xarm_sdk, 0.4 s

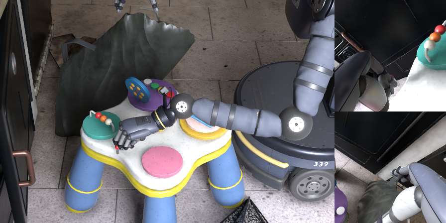R 610 -7 616, 0 0 -100, 100 0 0, 96, tips 15 -12 123, 21 106 124, 4 106 125, -13 107 122, -28 104 102. L 648 367 372, 39 10 -92, -89 -22 -40, 0, tips 21 -44 80, 18 -45 124, 6 -44 74, -10 -40 67, -22 -39 60. Camera 567 1543 1499, -3 -77 -64, -100 1 3
right.set_servo_cartesian([610.5, -6.9, 616.3, -180.0, 0.0, 90.0])
right.set_gripper_position(850)
right.move_thumb(14.9, -12.0, 123.1)
right.move_index(21.1, 105.6, 124.2)
right.move_middle(3.9, 106.3, 125.3)
right.move_ring(-12.6, 106.7, 121.6)
right.move_little(-28.2, 104.3, 102.2)
left.set_servo_cartesian([647.8, 367.3, 372.4, -156.4, 0.1, -76.3])
left.set_gripper_position(0)
left.move_thumb(20.7, -44.0, 80.2)
left.move_index(18.0, -44.9, 123.5)
left.move_middle(6.2, -43.6, 74.2)
left.move_ring(-9.7, -40.2, 66.6)
left.move_little(-22.0, -38.7, 59.9)

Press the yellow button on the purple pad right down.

right.set_servo_cartesian([610.3, -6.9, 616.5, -180.0, 0.0, 90.0])
left.set_servo_cartesian([647.2, 365.0, 424.2, -156.3, 0.0, -76.2])
left.move_thumb(20.7, -44.3, 80.0)
left.move_index(17.3, -47.6, 124.3)
left.move_middle(6.4, -43.6, 74.3)
left.move_ring(-9.7, -40.2, 66.5)
left.move_little(-22.4, -39.0, 60.5)
